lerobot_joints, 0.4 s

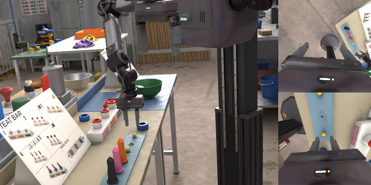R joints 57 82 -117 122 -36 -32 75, 208 -318 79, 0 0 -100, 64 -76 0, 36. L joints 140 34 -125 105 -78 37 152, 467 182 482, 0 0 -100, 0 -100 0, 110. Torso joints 899. Base. Camera 1075 863 639, -59 -76 -28, -77 63 -9
{"right_j1.pos": 57.0, "right_j2.pos": 81.6, "right_j3.pos": -117.5, "right_j4.pos": 122.4, "right_j5.pos": -35.7, "right_j6.pos": -32.2, "right_j7.pos": 75.2, "right_grip.pos": 33, "left_j1.pos": 139.9, "left_j2.pos": 34.4, "left_j3.pos": -124.7, "left_j4.pos": 104.6, "left_j5.pos": -77.6, "left_j6.pos": 37.3, "left_j7.pos": 151.8, "left_grip.pos": 100, "t1.pos": 899.1, "forward.pos": 0.0, "left.pos": 0.0, "turn_left.pos": 0.0}

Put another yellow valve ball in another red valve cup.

{"right_j1.pos": 56.5, "right_j2.pos": 80.8, "right_j3.pos": -117.5, "right_j4.pos": 121.7, "right_j5.pos": -35.1, "right_j6.pos": -32.2, "right_j7.pos": 75.3, "right_grip.pos": 33, "left_j1.pos": 139.8, "left_j2.pos": 34.4, "left_j3.pos": -124.8, "left_j4.pos": 104.6, "left_j5.pos": -77.6, "left_j6.pos": 37.3, "left_j7.pos": 151.8, "left_grip.pos": 100, "t1.pos": 898.8, "forward.pos": 0.0, "left.pos": 0.0, "turn_left.pos": 0.0}
